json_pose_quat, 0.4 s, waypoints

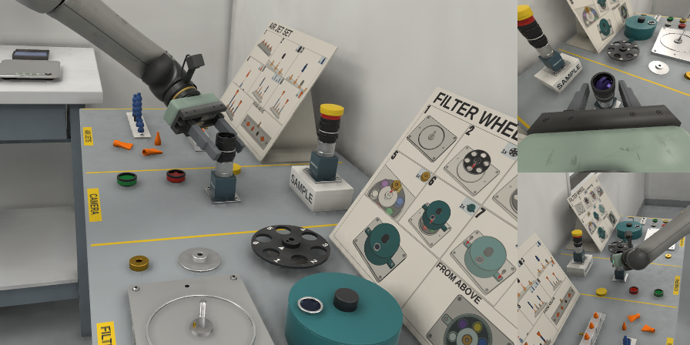R 693 164 958, 46 -74 -49, -85 -53 1, 55. Camera 431 -694 1292, 33 86 -39, 94 -32 9
{"arm": {"position": [0.693, 0.164, 0.958], "rotation": [0.249, 0.754, -0.418, 0.440], "gripper": 0.055}}

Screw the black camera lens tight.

{"arm": {"position": [0.693, 0.163, 0.961], "rotation": [0.222, 0.867, -0.335, 0.294]}}
